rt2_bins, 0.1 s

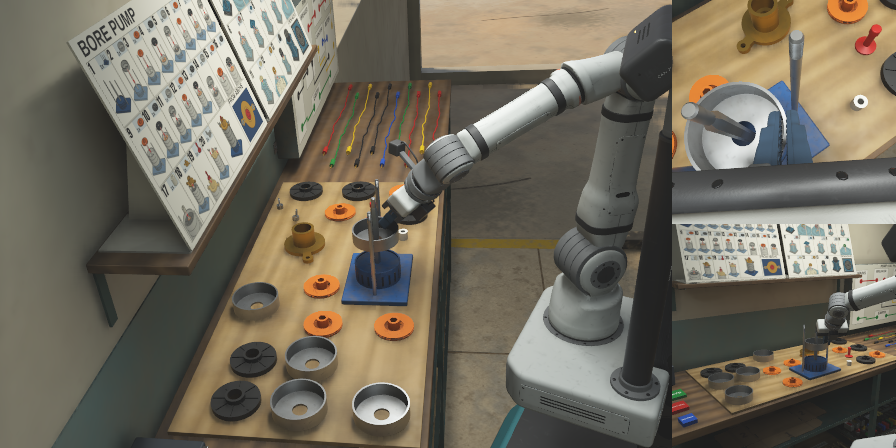R 418 196 130, 63 -10 -77, -15 -99 0, 5. Base. Camera -178 1279 871, 48 -71 -51, -86 -51 -9

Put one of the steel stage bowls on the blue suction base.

0 128 128 118 128 128 128 254 128 128 128
